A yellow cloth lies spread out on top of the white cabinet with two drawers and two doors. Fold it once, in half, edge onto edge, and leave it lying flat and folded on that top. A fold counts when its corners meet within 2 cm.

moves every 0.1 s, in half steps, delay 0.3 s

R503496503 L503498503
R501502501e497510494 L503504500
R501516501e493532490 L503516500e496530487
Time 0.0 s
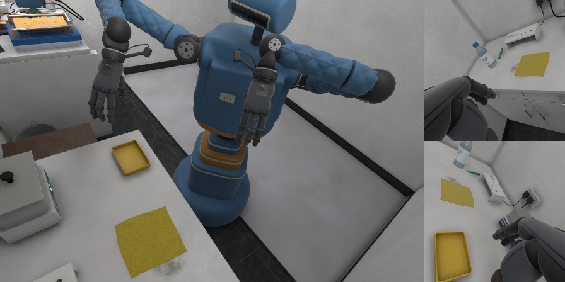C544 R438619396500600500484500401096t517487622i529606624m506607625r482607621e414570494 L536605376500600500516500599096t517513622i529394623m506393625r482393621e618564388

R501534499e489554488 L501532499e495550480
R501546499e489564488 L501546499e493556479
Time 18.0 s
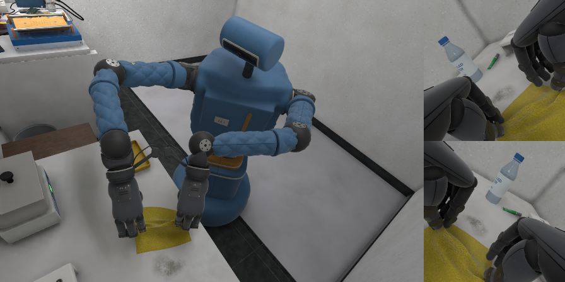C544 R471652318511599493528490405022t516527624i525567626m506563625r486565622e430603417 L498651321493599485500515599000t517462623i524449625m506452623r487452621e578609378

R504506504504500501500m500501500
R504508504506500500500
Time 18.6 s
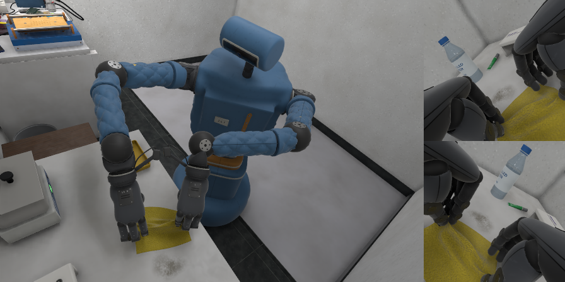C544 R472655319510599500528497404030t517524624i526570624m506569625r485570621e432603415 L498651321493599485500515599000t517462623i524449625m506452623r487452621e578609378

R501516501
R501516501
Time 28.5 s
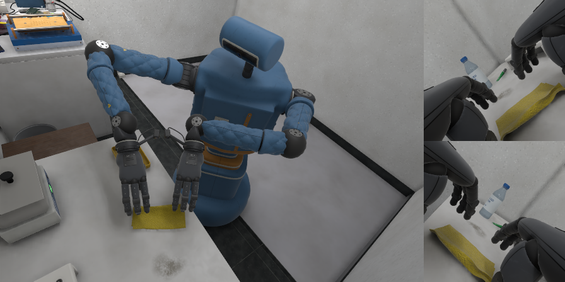C544 R468648337515592464527461412096t517483619i528596624m506597624r483597621e417594442 L496648341496592461500539592096t517518620i528404624m506404625r483404621e578612377

R481436510528500503500 L525434512527500505500t500497501e527438510
R483448508523498503500 L525448515523500503500e522454509
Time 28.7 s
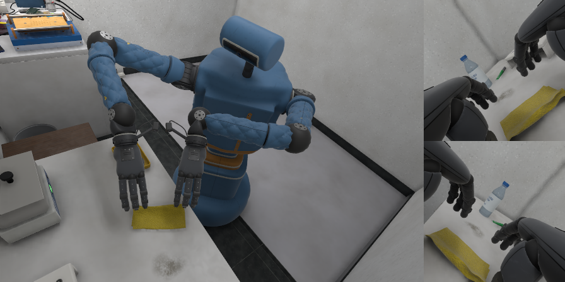C544 R466643338513595470527468409088t517492622i528596624m506597624r483597621e419591442 L497643342495595468500532595088t517508623i528403624m506403625r483404621e580606378

R489470505514498503500 L517468509513500502500e514474506
R496488504 L507486504
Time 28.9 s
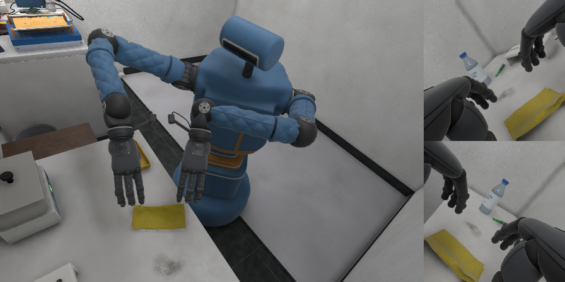C544 R464636338512597481527478406084t517496623i528596624m506597624r483597621e420590441 L499636344493597478500522598084t517504623i528403624m506403625r483404621e583599379

hold
hold
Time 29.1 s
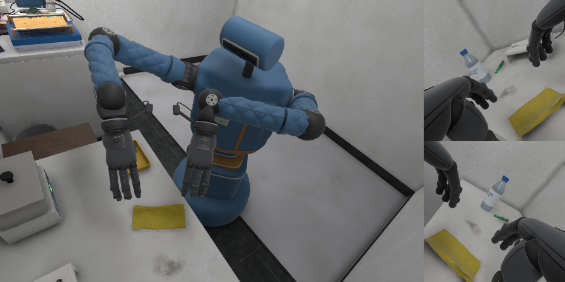C544 R462631339511599488528485405084t517496624i528596624m506597624r483597621e421589440 L502631345492599485499515599083t517504624i528403624m506403625r483404621e585595380

hold
hold
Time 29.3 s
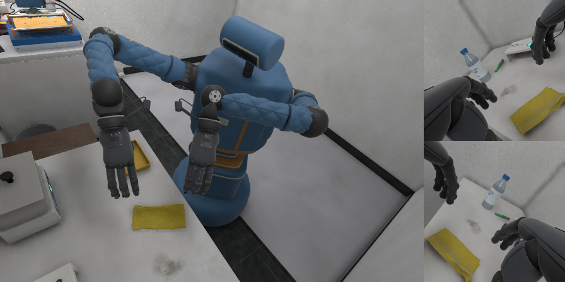C544 R461631340511599489529487405084t517496624i528596624m506597624r483597621e421589440 L502631345492599486500514599083t517503624i528403624m506403625r483404621e585595380

hold
hold
hold
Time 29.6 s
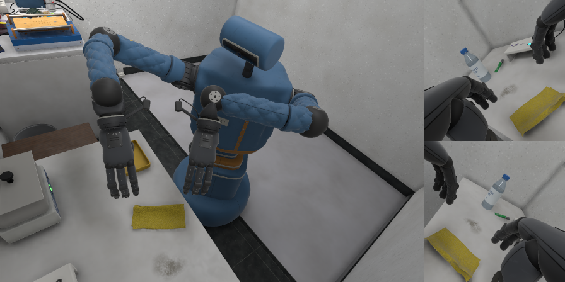C544 R461631340511599489528486405084t517496624i528596624m506597624r483597621e421589440 L502631345492599486500514599083t517503624i528403624m506403625r483404621e585595380

hold
L504498501501500501500
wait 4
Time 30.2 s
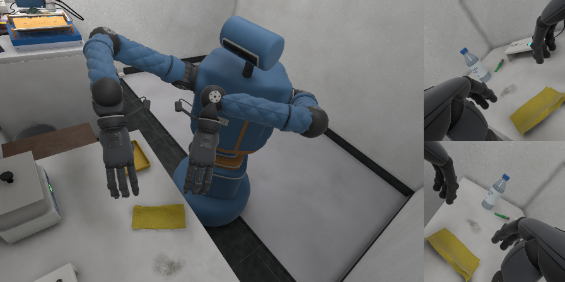C544 R461631340511599489528486405084t517496624i528596624m506597624r483597621e421589440 L502631345492599487499513599083t517503624i528403624m506403625r483404621e585595380

L501496501
hold
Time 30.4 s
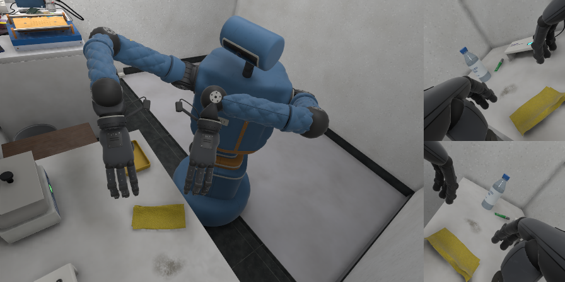C544 R461631340511599489528486405084t517496624i528596624m506597624r483597621e421589440 L502631345492599487499513599083t517503624i528403624m506403625r483404621e585595380

hold
hold
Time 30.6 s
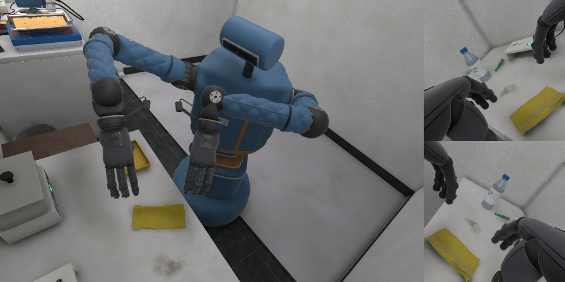C544 R461631340511599489528486405084t517496624i528596624m506597624r483597621e421589440 L502631345492599487499513599083t517503624i528403624m506403625r483404621e585595380

L503498503
hold
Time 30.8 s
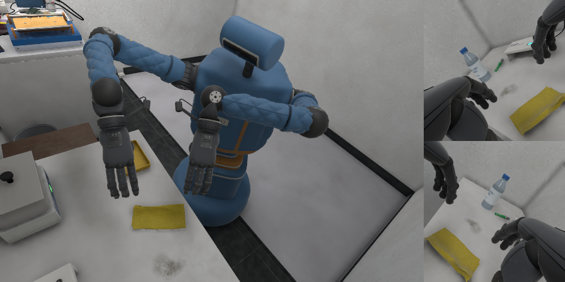C544 R461631340511599489528486405084t517496624i528596624m506597624r483597621e421589440 L502631345492599487499513599083t517503624i528403624m506403625r483404621e585595380

done
